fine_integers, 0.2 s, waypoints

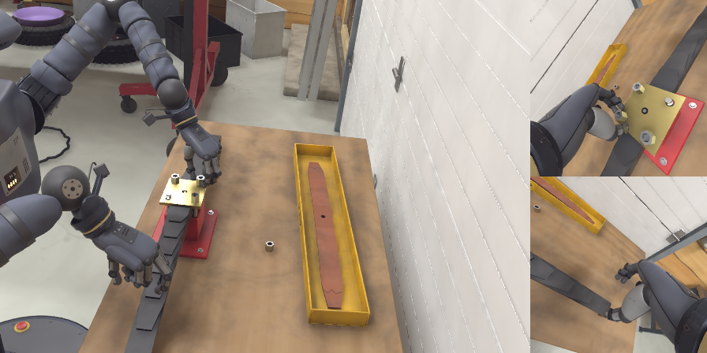R 492 -287 200, 0 0 -100, 100 0 0, 61, tips 15 9 125, 24 85 126, 6 85 126, -10 40 66, -22 39 60. L 515 150 148, 0 0 -100, -88 48 0, 27, tips 15 -26 125, 24 -68 125, 6 -68 125, -10 -40 66, -21 -39 59. Base. Camera 731 -982 892, -4 85 -53, 99 10 8
49235,-28746,20040,22219,22205,-21,6142,1509,856,12451,2394,8502,12557,631,8493,12559,-1013,4025,6572,-2167,3876,5969,51521,14965,14766,16090,-26975,-37,2682,1528,-2582,12473,2362,-6769,12516,576,-6760,12523,-966,-4011,6598,-2105,-3862,5925,0,0,0

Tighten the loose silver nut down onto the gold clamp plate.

49258,-28714,20014,22218,22204,-28,6147,1517,879,12453,2375,8452,12558,627,8474,12557,-1017,4028,6571,-2099,3886,5907,51634,14888,14766,19904,-24289,-52,2716,1520,-2554,12401,2333,-6812,12517,575,-6775,12528,-972,-4008,6609,-2077,-3866,5928,2,0,-1
